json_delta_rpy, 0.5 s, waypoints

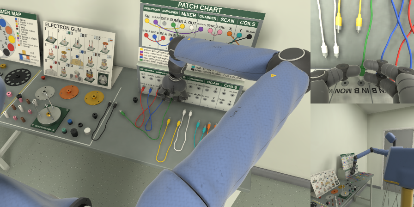R 853 -145 916, 16 8 -98, -2 100 8, 5, tips 0 -15 159, 15 11 160, -15 14 161. Base. Camera 24 -310 1843, 63 19 -75, 29 -96 0

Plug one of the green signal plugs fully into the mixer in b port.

{"arm": {"position": {"x": 5.2, "y": 1.3, "z": -4.2}, "rotation": {"roll": -0.1, "pitch": -0.7, "yaw": 0.7}, "grip": 0.00, "thumb": {"thumb_x": 0.0, "thumb_y": 4.5, "thumb_z": -2.3}, "index": {"index_x": 0.0, "index_y": -2.5, "index_z": -1.3}, "middle": {"middle_x": 0.0, "middle_y": -5.2, "middle_z": -2.4}}}
